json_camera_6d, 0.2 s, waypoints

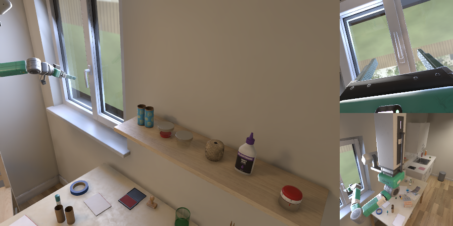R -658 -243 1543, 52 11 85, -78 -34 52, 110. Base. Camera 606, 5 -89 -45
{"arm": {"position": [-0.658, -0.243, 1.543], "rotation": [-0.348, 0.933, 0.090, -0.780, -0.341, 0.525], "gripper": 0.110}, "base": [0.000, 0.000, 0.000]}

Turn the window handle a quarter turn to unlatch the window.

{"arm": {"position": [-0.653, -0.247, 1.567], "rotation": [-0.287, 0.946, 0.151, -0.782, -0.322, 0.534], "gripper": 0.110}, "base": [0.000, 0.000, 0.000]}
